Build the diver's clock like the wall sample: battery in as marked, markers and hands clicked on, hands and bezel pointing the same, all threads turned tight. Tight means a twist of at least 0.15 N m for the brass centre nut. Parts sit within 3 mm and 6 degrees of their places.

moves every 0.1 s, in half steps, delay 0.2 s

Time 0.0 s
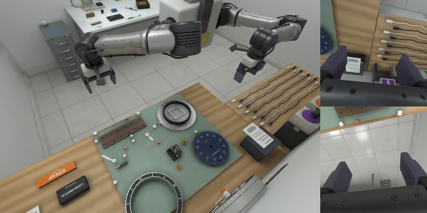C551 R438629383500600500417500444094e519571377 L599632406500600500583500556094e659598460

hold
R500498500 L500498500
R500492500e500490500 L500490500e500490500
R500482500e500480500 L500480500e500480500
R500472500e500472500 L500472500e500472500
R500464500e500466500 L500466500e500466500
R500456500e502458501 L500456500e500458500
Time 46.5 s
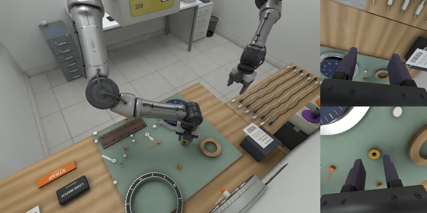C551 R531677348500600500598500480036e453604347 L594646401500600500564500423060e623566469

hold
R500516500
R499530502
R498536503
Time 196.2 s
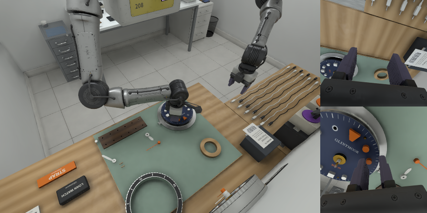C551 R516671373500600499488499401023e435620363 L594646401500600500564500423060e623566469

R378494466502474501500
R379498465502474501500
R379500465502474501500
R379500465500474500500
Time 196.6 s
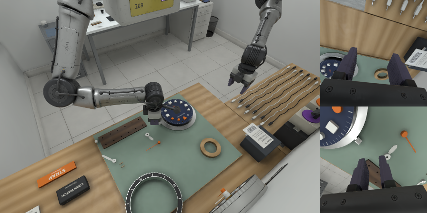C551 R491669365500600500507499400023e410611357 L594646401500600501564500423060e623566469

R379500465500472500500
R381504466500472500500
R381508466500474500500
R378514466500474500500
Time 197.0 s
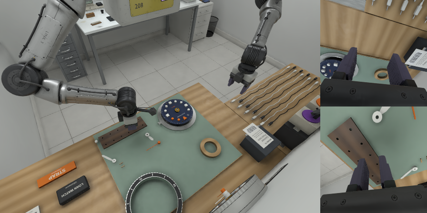C551 R465669358500600500527500404023e388595355 L594646401500600501564500423060e623566469

R381520466502476501500
R391524469502478501500
R406524472500480500500
R428518479500484500500
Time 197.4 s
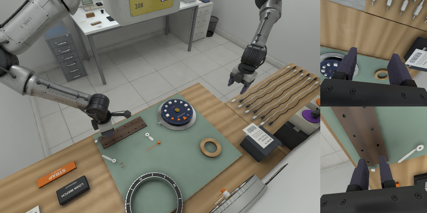C551 R440672350500600500545500411023e373579357 L594646401500600501564500423060e623566469

R452512487500488500500
R478506493
hold
hold
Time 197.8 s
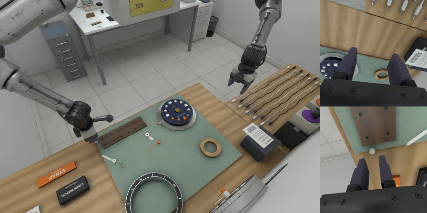C551 R424676345500600501555500417023e368571358 L594646401500600501564500423060e623566469

hold
hold
R502514501
R502530501499500502500
R502536501
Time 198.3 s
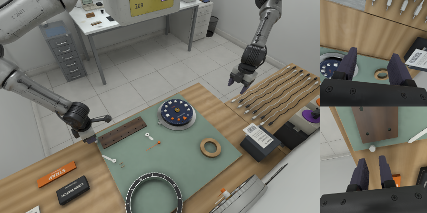C551 R423676345500600501556500417023e368571358 L594646401500600501564500423060e623566469

R500536500
R498532499
R499526502
R499514502
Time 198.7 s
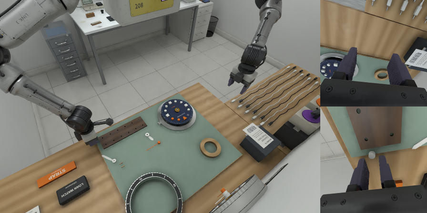C551 R423682345500600500556500417023e370576359 L594646401500600501564500423060e623566469

hold
hold
R501500498500500500477
hold
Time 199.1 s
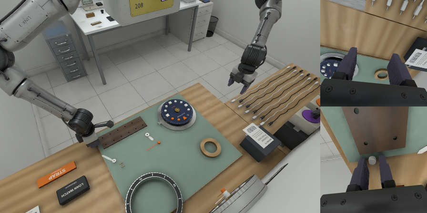C551 R423686345499600500556500417023e371579359 L594646401500600501564500423060e623566469

hold
hold
hold
hold
hold
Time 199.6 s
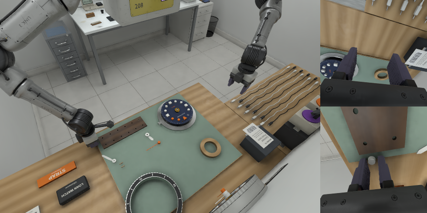C551 R423686345499600500556500417015e371579359 L594646401500600501564500423060e623566469

hold
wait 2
R502484501
R512468504500502500500
R540462513500512500500
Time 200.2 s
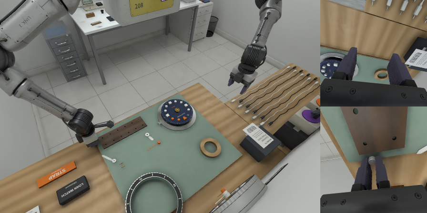C551 R423686345499600500556500417011e371579359 L594646401500600501564500423060e623566469

R574466525500520500500
R601468535500526500500e528536489
R610468540500528500500e540548487
R614472541500530500500
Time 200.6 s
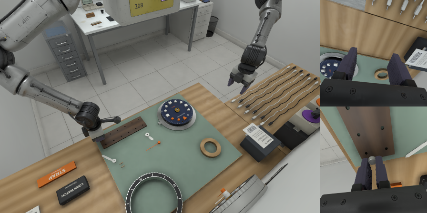C551 R434679349500600500547500412011e372578358 L594646401500600501564500423060e623566469

R616480542500532500500
R619490541500532500500
R620496543500532500500
R619498541500530500500
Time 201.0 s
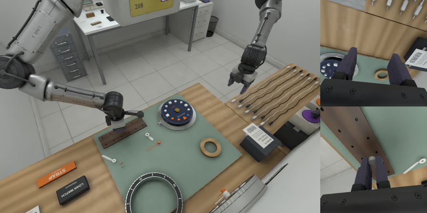C551 R458673358499600500526500403011e382591356 L594646401500600501564500423060e623566469

R619500541498530499500
R619500541498532499500
R618502543500532500500
R618502543500530500500
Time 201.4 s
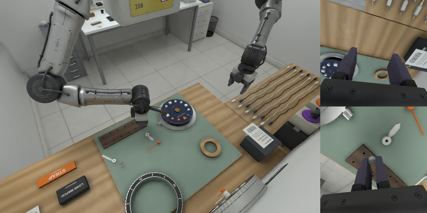C551 R484673367500600500503500400011e401609358 L594646401500600501564500423060e623566469

R619504541500530500500e613546529
R619508541500532500500e615538533
R616510542498532499500
R607512540498528499500
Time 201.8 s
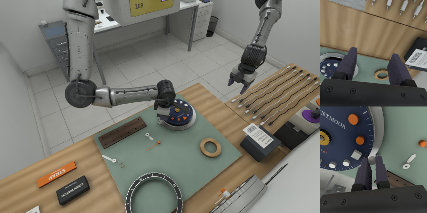C551 R509674376499600500480500402011e425621365 L594646401500600501564500423060e623566469

R594510535501524498500
R569508524501518498500
R545506516500512500500
R522504507498506499500
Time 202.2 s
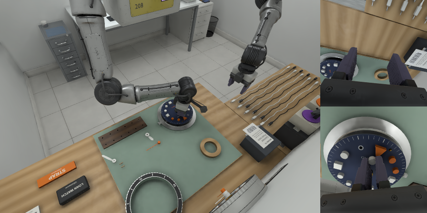C551 R531676384500600500461500408011e448627374 L594646401500600501564500423060e623566469

hold
R498500499500500500500
hold
hold
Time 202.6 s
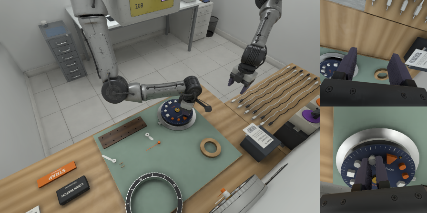C551 R535677385500600500457500410011e454627377 L594646401500600501564500423060e623566469

R499504502
R497510500
R499510502
R500506500
R500504500
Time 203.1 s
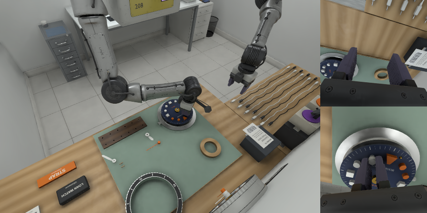C551 R535678386500600500457500410011e454627377 L594646401500600501564500423060e623566469

R500506500
hold
hold
R500508500
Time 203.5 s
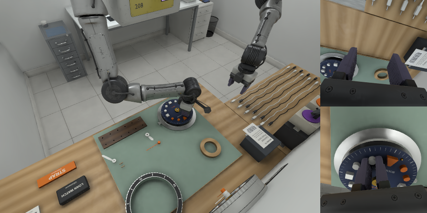C551 R535679386500600500457500410011e454627377 L594646401500600501564500423060e623566469

R499514502503500500500
R499520502
R499526502
hold
hold
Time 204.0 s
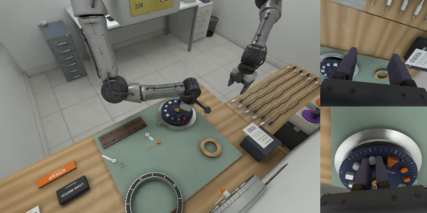C551 R535679386501600501457501410011e453627377 L594646401500600500564500423060e623566469

R499510502
R499500502502500501510
R499498502502500501506
hold
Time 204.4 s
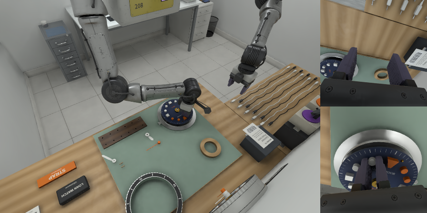C551 R535679385500600500457500409012e454628378 L594646401500600500564500423060e623566469

hold
hold
hold
hold
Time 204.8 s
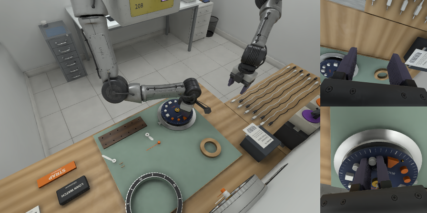C551 R535679386500600500458500409018e454628378 L594646401500600501564500423060e623566469

hold
R498484499
R494468498500496500512
R475454486498486499500
R452450471500472500500
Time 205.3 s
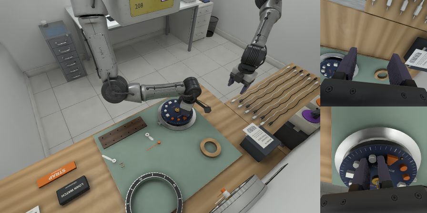C551 R534677386500600501458501409018e454627377 L594646401500600501564500423060e623566469

R425462457500456500500
R406482445500444500500e410464430
R396496442500438500500e399454432
R396500439500438500500
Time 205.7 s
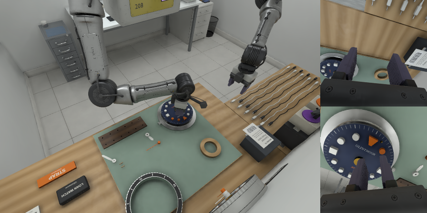C551 R525668380500600500476500403025e444624369 L594646401500600501564500423060e623566469

R399508442500440500500
R401518446500442500500
R412530451500448500500
R428538459502456501500
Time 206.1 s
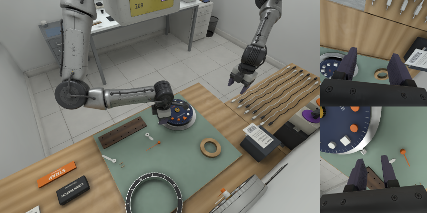C551 R501669366500600500526500403030e423614356 L594646401500600500564500423060e623566469

R450536470500468500500
R467524480500480500500
R484512491500490500500
R495504496
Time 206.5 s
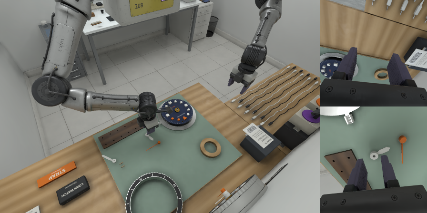C551 R487676358500600500553500415030e409606352 L594646401500600501564500423060e623566469

hold
hold
R500514500
R500530500
R499536502
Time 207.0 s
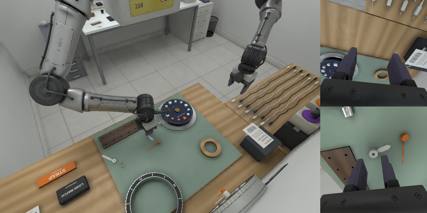C551 R486677358500600500555500416030e408605352 L594646401500600501564500423060e623566469

R499534502
R499532502
R500526500
R500514500
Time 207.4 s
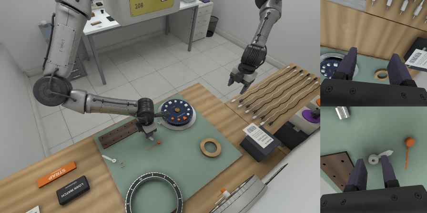C551 R486683358500600500555500416030e409608354 L594646401500600501564500423060e623566469

hold
R500500500
R500500500499500502470
hold
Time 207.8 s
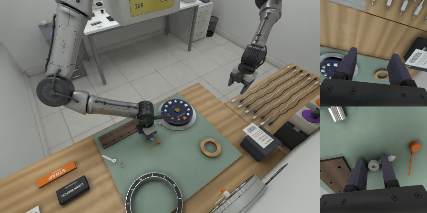C551 R485687358500600500555500416030e410609355 L594646401500600501564500423060e623566469

R500500500500500500500
hold
R500500500
hold
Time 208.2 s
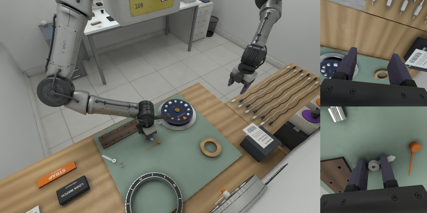C551 R485687358500600500555500416023e410609355 L594646401500600501564500423060e623566469

hold
hold
R500486500
R503468502
R516448512500492500500
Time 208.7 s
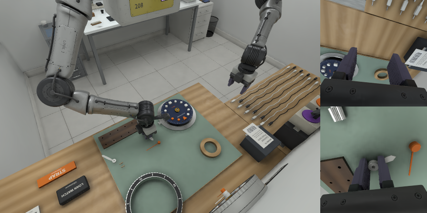C551 R485687358500600500555500416019e410609355 L594646401500600501564500423060e623566469

R531436526500482500500
R547428540500474500500
R558428549500468500500
R570448560500462500500
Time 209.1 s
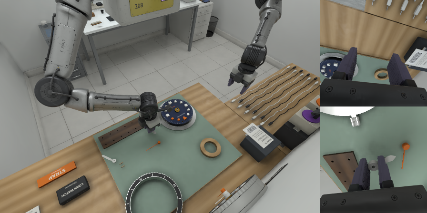C551 R490675362500600500562500421019e411607353 L594646401500600501564500423060e623566469

R580474570500456500500
R587494575500452500500
R588502573500454500500
R576510565500458500500
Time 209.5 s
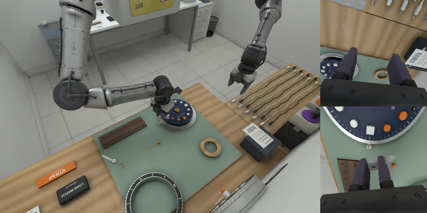C551 R503666373500600500579500439019e425609351 L594646401500600501564500423060e623566469

R565516556501464498500
R546516542501474498500
R532512527500482500500
R514506511
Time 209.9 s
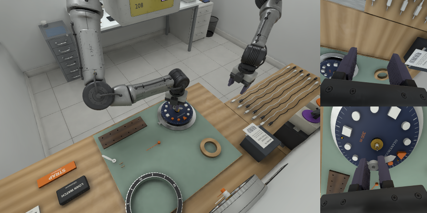C551 R521669388500600500595500469019e445614355 L594646401500600501564500423060e623566469

R505502504
hold
hold
R500506500500498500500
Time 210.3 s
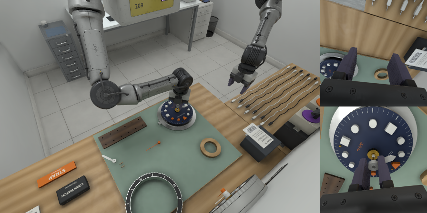C551 R524670391500600500597500474019e450614357 L594646401500600501564500423060e623566469

R499512502
R499516502
R499516502
R500514500
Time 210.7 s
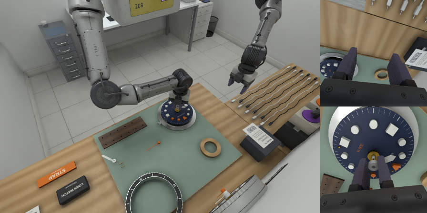C551 R523671391500600500597500475019e450615357 L594646401500600501564500423060e623566469

R500514500
R500512500
R500508500
R500506500
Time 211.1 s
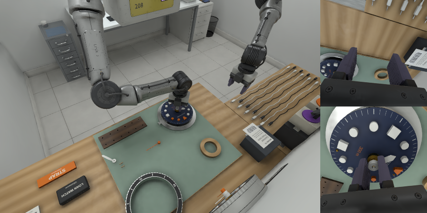C551 R523675391500600500597500475019e450615358 L594646401500600501564500423060e623566469

R500506500
R500506500
R500506500
R500504500
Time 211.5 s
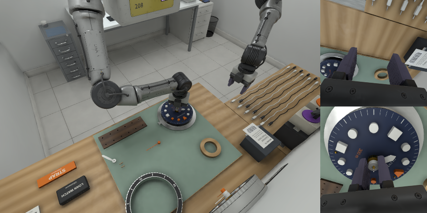C551 R523676391500600500597500475019e450616358 L594646401500600501564500423060e623566469

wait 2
R500510500
R500516500
R500522500
R500526500
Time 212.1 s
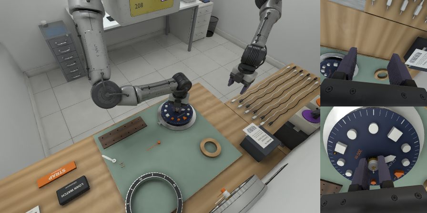C551 R524677391500600500597500475019e450616359 L594646401500600501564500423060e623566469

R500526500500500500500
hold
R498514499
R498506499
R500504500
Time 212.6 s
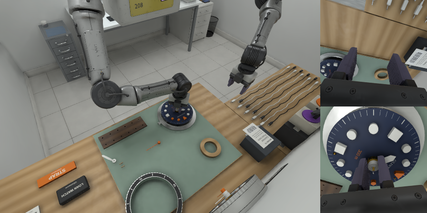C551 R524677391500600500597500475019e450616359 L594646401500600500564500423060e623566469

R500502500
hold
hold
R500502500502500501510
R500502500502500501506
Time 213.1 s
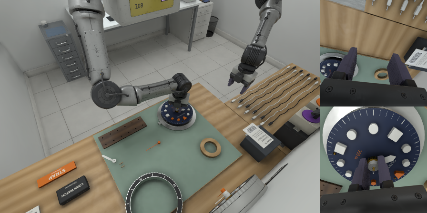C551 R524677391500600500597500475019e450616359 L594646401500600501564500423060e623566469

hold
hold
hold
R500502500
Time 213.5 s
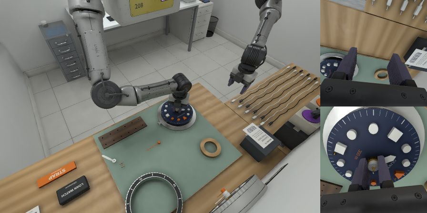C551 R524677391500600501597500475020e450616359 L594646401500600501564500423060e623566469

hold
hold
R500486500
R498466499499500502503
R490442490
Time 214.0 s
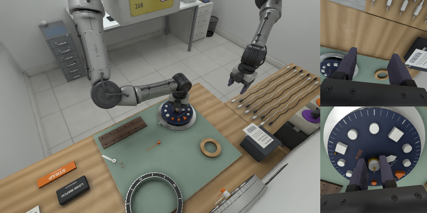C551 R523677391500600501597500475025e450616359 L594646401500600501564500423060e623566469

R477430478500502500500e480472463
R450446453500504500500
R424474431500504500500
R408492419500506500500
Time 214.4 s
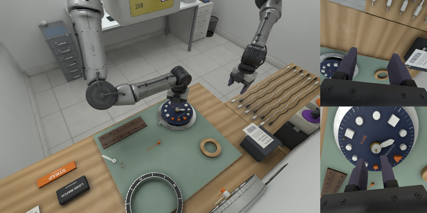C551 R520664388500600500597500474027e448613354 L594646401500600501564500423060e623566469

R406498415500506500500
R409502415500506500500
R409502417500506500500
R408500419499506502500
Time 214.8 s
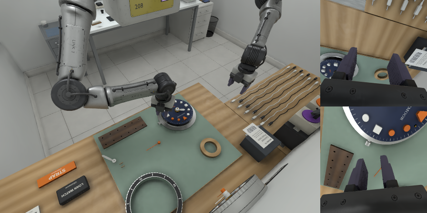C551 R501662370500600500595500470027e427605346 L594646401500600500564500423060e623566469

R408500416499506502500
R409500415500506500500
R408500416500506500500
R409500417
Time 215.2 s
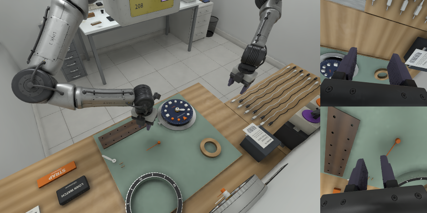C551 R482662353500600500594500466027e407594343 L594646401500600500564500423060e623566469

R411502416500506500500
R412508417500506500500
R413518423499506502500
R436542442
